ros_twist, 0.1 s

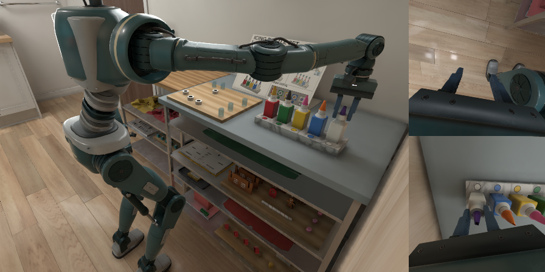R 474 -643 982, -1 0 -100, -26 97 0, 30. L 144 290 462, -1 0 -100, -1 -100 0, 61. Base. Camera -311 -790 1309, 61 59 -53, 70 -71 1

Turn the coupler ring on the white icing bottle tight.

right_twist: {linear: {x: 0.000, y: 0.001, z: 0.004}, angular: {x: -0.01, y: 0.00, z: -0.95}}
right_gripper: {position: 0.026}
left_twist: {linear: {x: 0.000, y: 0.000, z: 0.000}, angular: {x: 0.00, y: 0.00, z: 0.00}}
left_gripper: {position: 0.061}
cmd_vel: {linear: {x: 0.000, y: 0.000}, angular: {z: 0.00}}
